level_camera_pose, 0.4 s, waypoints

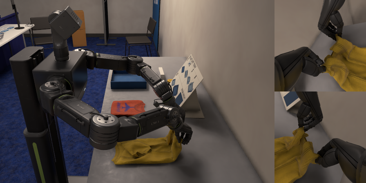R 202 695 857, 0 100 0, 87 0 49, 0, tips 12 32 104, 18 44 106, 3 40 106, -10 38 102, -23 40 92. L 200 695 971, 0 100 -1, -90 0 45, 0, tips 13 -30 105, 19 -43 106, 3 -41 106, -11 -38 103, -23 -40 92. Base. Camera 808, 0 46 89, 100 -1 0
R551674464500600500587500549000t500500500i500500500m500500500r500500500l500500500 L550674493500600499410500545000t500500500i500500500m500500500r500500500l500500500 B500500500

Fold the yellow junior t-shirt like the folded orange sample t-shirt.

R551664464500600499587501549000t506537477i497477488m503487492l500501500 L550664493500600500411500545000t505463477i495525486m501511494l501500500
